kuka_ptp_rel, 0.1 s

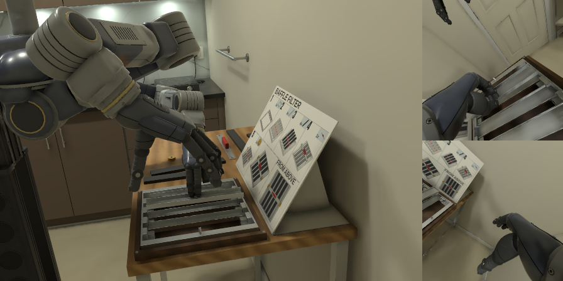R joints 7 113 76 104 -80 -111 -107, 329 -473 1136, 0 0 -100, 100 0 0, 96, tips 15 -12 123, 21 106 124, 4 106 125, -13 107 122, -28 104 102. L joints 8 68 -80 88 79 -58 -17, 385 -158 944, -1 -9 -100, 2 100 -9, 0, tips 15 -41 124, 23 -53 124, 7 -52 124, -10 -42 56, -22 -42 51. Torso joints 586. Base. Camera 317 -968 1370, 14 93 -34, 98 -17 -7

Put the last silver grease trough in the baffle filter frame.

R: PTP_REL {A1 -0.05, A2 0.01, A3 -0.04, A4 0.03, A5 -0.02, A6 -0.01, A7 0.01}
L: PTP_REL {A1 -2.90, A2 0.34, A3 0.35, A4 -2.34, A5 -0.29, A6 0.96, A7 0.72}
